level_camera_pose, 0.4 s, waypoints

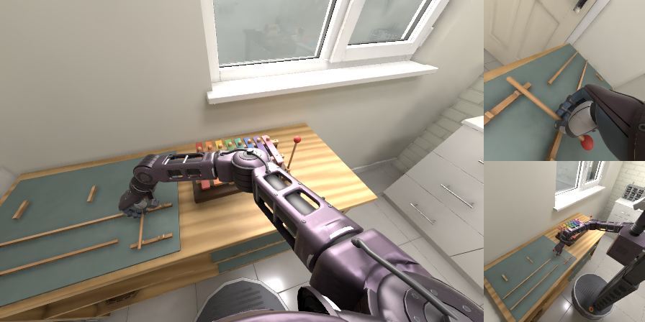R -327 501 231, -1 100 0, -96 0 -29, 4, tips 12 30 104, 20 46 105, 5 46 105, -8 34 52, -18 33 47. Base. Head -13 47. Camera 550, 0 73 68, 100 0 0
R418625308499600500404500471004t500500500i500500500m500500500r500500500l500500500 B500500500 E500500

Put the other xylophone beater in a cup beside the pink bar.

R447599319485594532406497466000t501507498i500497499m500497499r500501497l500501497
